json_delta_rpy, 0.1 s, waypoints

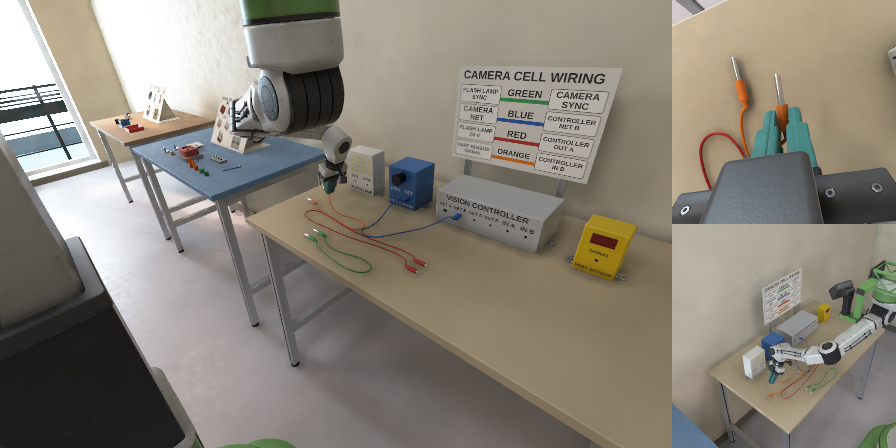R 735 449 62, 8 41 -91, 98 -19 0, 11. Base. Camera -10 -462 595, 55 66 -51, 73 -68 -8

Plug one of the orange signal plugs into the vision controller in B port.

{"arm": {"position": {"x": 5.0, "y": -56.0, "z": 14.7}, "rotation": {"roll": -0.4, "pitch": 0.4, "yaw": -7.0}, "grip": 0.00}, "base": {"forward": 0.2, "left": -0.3, "turn_left": 0.0}}
